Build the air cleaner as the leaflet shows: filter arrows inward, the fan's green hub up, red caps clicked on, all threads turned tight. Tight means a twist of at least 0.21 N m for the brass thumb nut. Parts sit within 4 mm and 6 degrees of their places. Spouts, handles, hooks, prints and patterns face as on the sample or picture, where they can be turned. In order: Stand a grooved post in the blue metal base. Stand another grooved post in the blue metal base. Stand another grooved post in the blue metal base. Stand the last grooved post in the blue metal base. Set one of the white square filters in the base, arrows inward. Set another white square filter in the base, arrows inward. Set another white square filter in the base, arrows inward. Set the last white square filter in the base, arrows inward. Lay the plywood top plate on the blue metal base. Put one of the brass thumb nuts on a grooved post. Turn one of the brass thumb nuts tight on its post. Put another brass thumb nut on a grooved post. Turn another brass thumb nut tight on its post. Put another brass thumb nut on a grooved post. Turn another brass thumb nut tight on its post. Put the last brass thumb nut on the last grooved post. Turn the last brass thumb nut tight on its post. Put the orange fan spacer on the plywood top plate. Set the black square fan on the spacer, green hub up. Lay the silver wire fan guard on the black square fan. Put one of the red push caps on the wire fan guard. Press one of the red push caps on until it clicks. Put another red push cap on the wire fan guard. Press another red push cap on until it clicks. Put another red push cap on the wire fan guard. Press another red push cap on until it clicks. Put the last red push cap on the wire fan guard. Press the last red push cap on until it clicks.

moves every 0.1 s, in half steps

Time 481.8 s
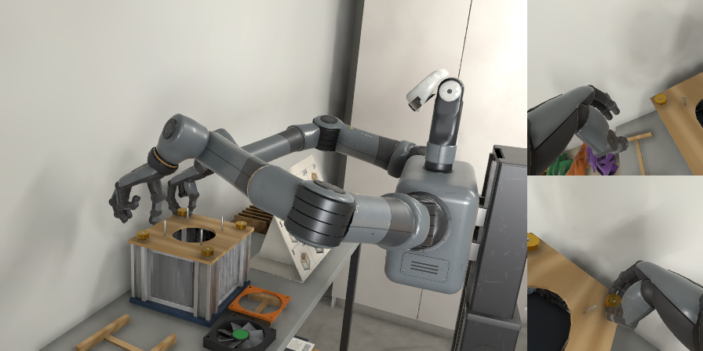C517 R453629572501600499413501550022t516527623i525565624m506564624r487541561e552577610 L439606502501600500597500477044t517483623i526423624m506423625r487460567e524571429

R499500498502600499500e460506402
R499500498502598499500t502509498m500496498r500501498
R500498496502570499500
R502500495502530499500 L499500498
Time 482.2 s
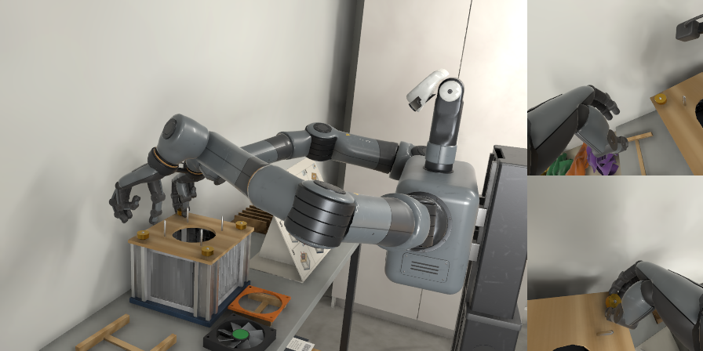C517 R452629572501600500462501592022t515526623i525565624m506564624r487541558e545580590 L439606501501600500597500477044t517483623i526423624m506423625r487460567e524571429

Rt503509498r500501499
hold
Rt503508499i500495499m500496499r500501499
R500498496t501503499i500497499m500498499 L501500497
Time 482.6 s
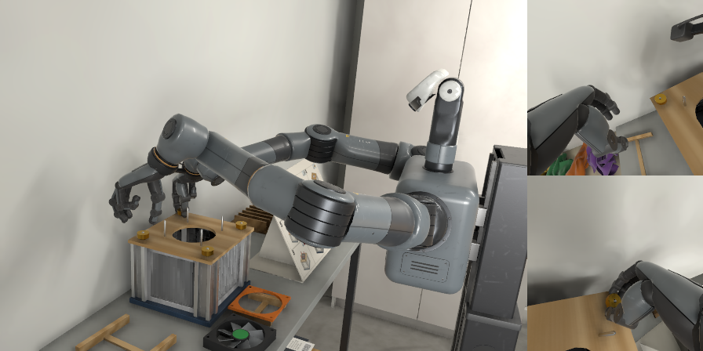C517 R452629572501600500464500593022t516527623i525565624m506565624r486542557e544580588 L439606501501600500597500477044t517483623i526423624m506423625r487460567e524571429

R498496496499496498500t499500500i500499500m500501500r500499501
R499496498499468498500t499498500i500501500r500499501
R501496497498432501500t500498500i500501500m500501500e523476586
R502496499498410501500t500497500i500502500m500501500
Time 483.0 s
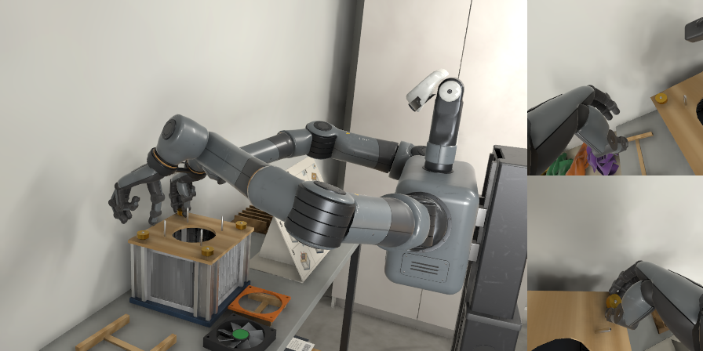C517 R452628572501600500442501582025t515525623i525567625m506567625r487542558e547577597 L439606501501600501597499477044t517483623i526423624m506423625r487460567e525571429

R504494500498402501500t500496500i500503500m500503500
R504496500500402500500t500498500m500502499e539500583 L501500502
R503498501500402500500i500502500
R501500502497404499500t501500500i500502500m500502500r500499504
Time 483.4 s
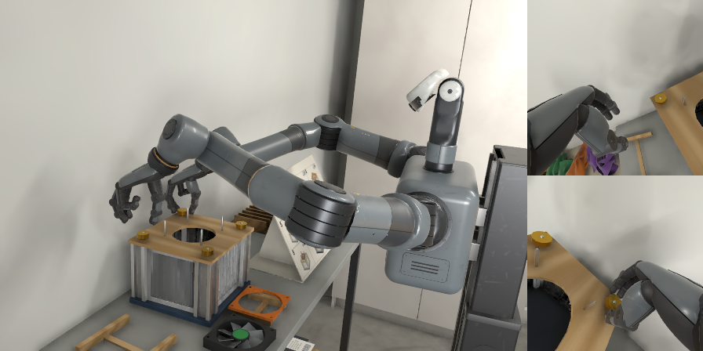C517 R453627571501600501402501521031t515522623i526569625m506570624r487542558e555577615 L439606501501600500597500477044t517483623i526423624m506423625r487460567e525571429

R500502504497406499500i500502500r500499505
R500502504498408501500i500502500r500499506
R499502503498410501500m500501500r500499505
R499502503499410498500t501499501r500500504
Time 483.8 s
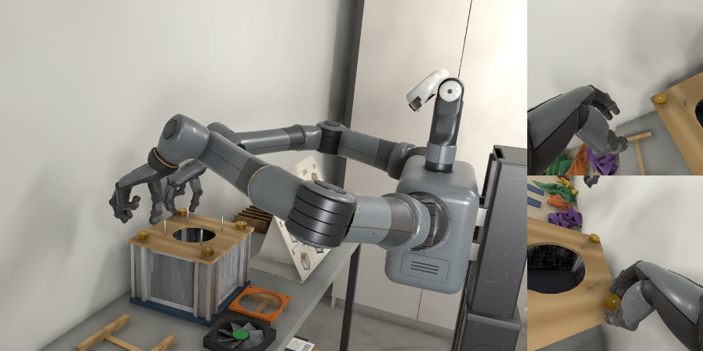C517 R453628572501600500408501461033t516522623i526571625m506571624r487540563e556583619 L439606501501600500597500477044t517483623i526423624m506423625r487460567e525571429

R498504501500410500500
R500504500500420500500
R502502499500454500500
R502500499
